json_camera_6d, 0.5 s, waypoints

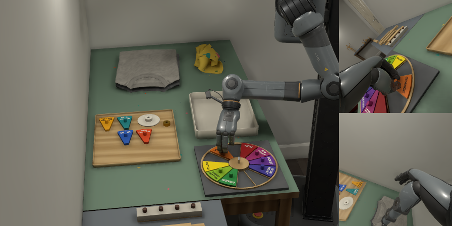R -69 -456 2084, 3 85 52, -98 -7 17, 96, tips 17 -13 122, 29 106 123, 6 107 125, -18 107 121. L 189 122 1986, 3 88 46, 23 -46 86, 3, tips 17 -38 123, 24 -57 124, 6 -56 125, -13 -42 57. Base. Camera 1189, -3 -85 -52
{"right": {"position": [-0.069, -0.456, 2.084], "rotation": [-0.183, 0.520, -0.834, -0.983, -0.068, 0.173], "gripper": 0.096, "thumb": [0.017, -0.013, 0.122], "index": [0.029, 0.106, 0.123], "middle": [0.006, 0.107, 0.125], "ring": [-0.018, 0.107, 0.121]}, "left": {"position": [0.189, 0.122, 1.986], "rotation": [-0.974, -0.079, 0.214, 0.226, -0.459, 0.859], "gripper": 0.003, "thumb": [0.017, -0.038, 0.123], "index": [0.024, -0.057, 0.124], "middle": [0.006, -0.056, 0.125], "ring": [-0.013, -0.042, 0.057]}, "base": [0.000, 0.000, 0.000]}

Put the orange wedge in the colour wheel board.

{"right": {"position": [-0.069, -0.456, 2.084], "rotation": [-0.183, 0.520, -0.835, -0.983, -0.068, 0.173], "gripper": 0.096, "thumb": [0.017, -0.013, 0.122], "index": [0.029, 0.106, 0.124], "middle": [0.006, 0.107, 0.125], "ring": [-0.018, 0.107, 0.121]}, "left": {"position": [0.189, 0.122, 1.986], "rotation": [-0.974, -0.079, 0.213, 0.226, -0.460, 0.859], "gripper": 0.011, "thumb": [0.017, -0.033, 0.123], "index": [0.025, -0.062, 0.124], "middle": [0.006, -0.060, 0.125], "ring": [-0.013, -0.041, 0.058]}, "base": [0.000, 0.000, 0.000]}
